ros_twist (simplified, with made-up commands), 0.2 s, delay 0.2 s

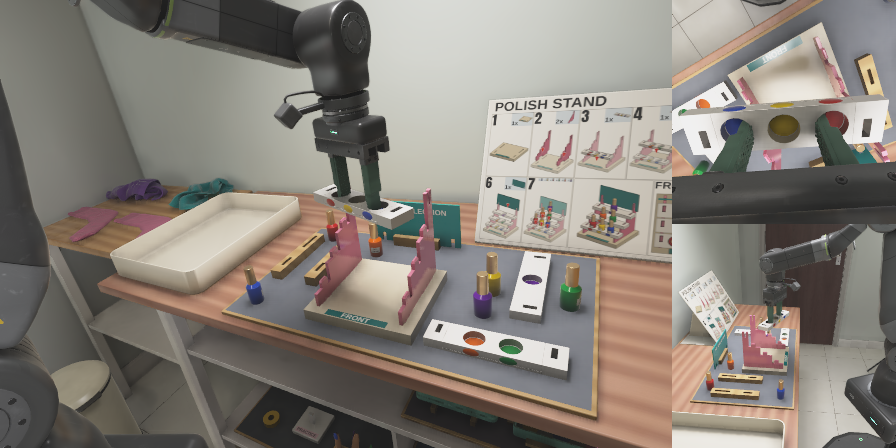R 400 -340 215, 0 0 -100, 73 69 0, 57. Base. Camera -164 -405 436, 90 17 -41, 11 -98 -16

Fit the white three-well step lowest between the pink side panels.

twist: {linear: {x: -0.034, y: 0.025, z: -0.215}, angular: {x: 0.00, y: -0.01, z: 0.55}}
gripper: {position: 0.047}
cmd_vel: {linear: {x: 0.000, y: 0.000}, angular: {z: 0.00}}
